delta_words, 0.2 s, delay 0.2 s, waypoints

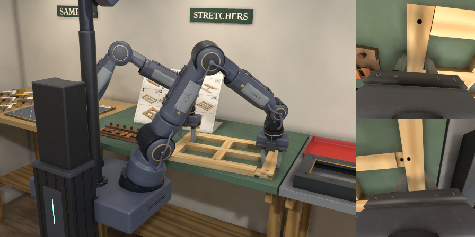R 357 542 1203, 6 98 17, 92 1 -38, 45. L 47 545 1430, 0 100 0, 92 0 -38, 45. Base. Camera 560, 1 30 95, 100 -2 0

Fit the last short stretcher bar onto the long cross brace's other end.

R left 10 down 1 away 4 tipnear 1 ccw 1 close 10 L right 0 tipleft 1 close 10 B500500500
